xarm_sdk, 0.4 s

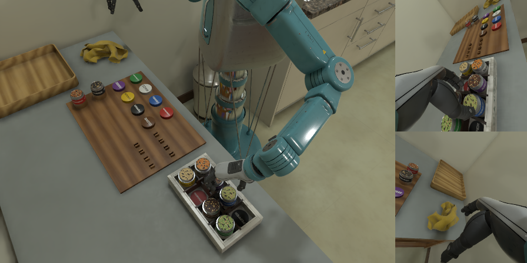R 428 -228 210, 0 0 -100, 100 0 0, 96, tips 15 -12 123, 21 106 124, 4 106 125. L 138 570 104, 0 1 -100, -96 27 1, 58, tips 16 -10 125, 21 -83 125, 4 -84 126. Base. Camera 266 938 841, -7 -61 -79, -99 12 0
right.set_servo_cartesian([428.4, -228.0, 209.6, 180.0, 0.0, 90.0])
right.set_gripper_position(850)
right.move_thumb(15.0, -12.0, 123.1)
right.move_index(21.2, 105.6, 124.3)
right.move_middle(4.0, 106.3, 125.3)
left.set_servo_cartesian([138.2, 570.1, 104.1, 179.5, 0.7, -105.7])
left.set_gripper_position(511)
left.move_thumb(15.5, -10.5, 124.5)
left.move_index(21.2, -82.5, 125.4)
left.move_middle(4.4, -83.9, 125.7)
base.move(0.0, 0.0, 0.0)

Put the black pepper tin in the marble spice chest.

right.set_servo_cartesian([428.6, -228.0, 209.5, 180.0, 0.0, 90.0])
left.set_servo_cartesian([193.5, 503.9, 122.4, 179.6, 0.6, -105.7])
left.set_gripper_position(512)
left.move_thumb(15.6, -10.5, 124.5)
left.move_index(21.2, -82.9, 125.4)
left.move_middle(4.4, -83.2, 125.6)
base.move(-0.2, 0.1, 0.0)
